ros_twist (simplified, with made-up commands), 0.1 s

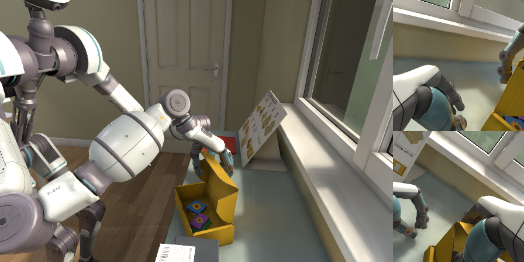R 726 -46 931, -4 -1 -100, 99 14 -4, 38, tips 22 34 151, 30 87 154, 5 98 155. L 738 58 841, 2 -71 -70, -100 -2 0, 10, tips 21 -43 153, 30 -74 155, 6 -74 154. Base. Camera 858 -682 1346, -24 89 -39, 96 27 1

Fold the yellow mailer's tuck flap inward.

right_twist: {linear: {x: 0.000, y: 0.000, z: 0.000}, angular: {x: 0.00, y: 0.00, z: 0.00}}
right_gripper: {position: 0.052}
right_thumb: {thumb_x: -0.010, thumb_y: -0.092, thumb_z: 0.000}
right_index: {index_x: 0.000, index_y: 0.064, index_z: -0.003}
right_middle: {middle_x: 0.000, middle_y: 0.042, middle_z: -0.010}
left_twist: {linear: {x: 0.000, y: 0.000, z: 0.000}, angular: {x: 0.00, y: 0.00, z: 0.00}}
left_gripper: {position: 0.031}
left_thumb: {thumb_x: 0.000, thumb_y: 0.037, thumb_z: 0.002}
left_index: {index_x: 0.000, index_y: -0.032, index_z: 0.003}
left_middle: {middle_x: 0.000, middle_y: -0.030, middle_z: 0.002}
cmd_vel: {linear: {x: 0.000, y: 0.000}, angular: {z: 0.00}}
